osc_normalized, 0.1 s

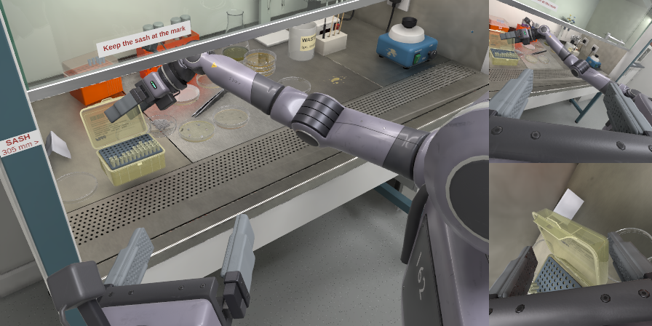R 716 -463 91, 78 32 -54, 2 -88 -48, 94. L 394 66 312, 5 -100 -7, -96 -6 28, 94. Camera 284 363 647, 15 -77 -62, -98 -19 -1

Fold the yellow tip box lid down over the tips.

[-0.001, 0.005, 0.057, -0.012, 0.014, 0.005, -1.00, 0.000, 0.000, 0.000, 0.000, 0.000, 0.000, -1.00]
